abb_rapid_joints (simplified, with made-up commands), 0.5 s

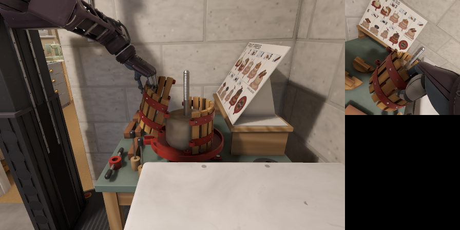R joints 65 54 -102 128 22 -66 98, 409 -118 259, -5 16 -98, 100 -4 -6, 7, tips 9 27 104, 17 46 104, 3 47 104, -10 47 102, -22 54 92. Torso joints 840. Base. Camera 523 -737 423, -5 92 -38, 100 4 -3
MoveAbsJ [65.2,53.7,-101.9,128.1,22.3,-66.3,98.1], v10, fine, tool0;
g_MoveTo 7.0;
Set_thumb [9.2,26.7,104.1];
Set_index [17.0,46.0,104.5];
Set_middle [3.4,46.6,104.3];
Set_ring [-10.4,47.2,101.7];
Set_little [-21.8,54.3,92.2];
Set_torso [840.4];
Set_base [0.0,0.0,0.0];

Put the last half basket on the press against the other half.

MoveAbsJ [61.4,50.9,-106.0,127.9,5.2,-72.6,100.1], v40, fine, tool0;
g_MoveTo 0.0;
Set_thumb [8.2,43.7,98.1];
Set_index [16.6,32.5,97.9];
Set_middle [3.4,43.6,103.3];
Set_ring [-10.0,45.4,100.9];
Set_little [-22.1,54.4,91.4];
Set_base [0.1,-0.1,0.0];
